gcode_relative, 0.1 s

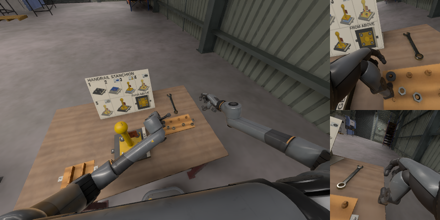R 606 -334 969, 38 37 -85, 92 -10 37, 20, tips 17 21 107, 26 72 109, 6 44 75, -13 40 66. L 551 -44 900, 13 -41 -90, -92 -39 4, 39, tips 17 -9 116, 27 -84 117, 6 -44 75, -13 -40 67. Base. Camera 126 -11 1524, 63 -9 -77, -14 -99 0

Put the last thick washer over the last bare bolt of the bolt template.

T1 G91 G1 X0.0 Y0.0 Z0.0 A0.0 B0.0 C0.0 S20.3
T2 G91 G1 X1.9 Y-5.2 Z-9.3 A0.0 B0.0 C0.0 S26.2
T2 M100 (thumb) 0.0 -4.8 -2.3
T2 M100 (index) -0.5 4.4 -2.3
